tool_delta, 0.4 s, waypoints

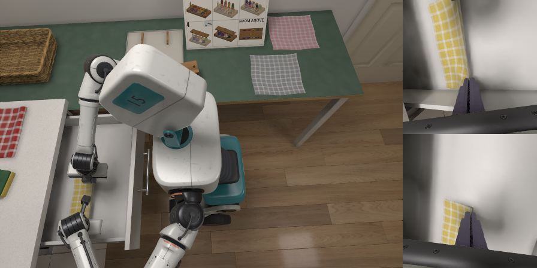R -474 989 228, -30 95 -3, 95 30 5, 2. L -464 990 34, -30 95 -1, 95 30 5, 2. Base. Camera 1002, -2 92 40, 100 2 0

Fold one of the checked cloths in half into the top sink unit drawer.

R501530511504500500498 L500530511503500500498 B500500500
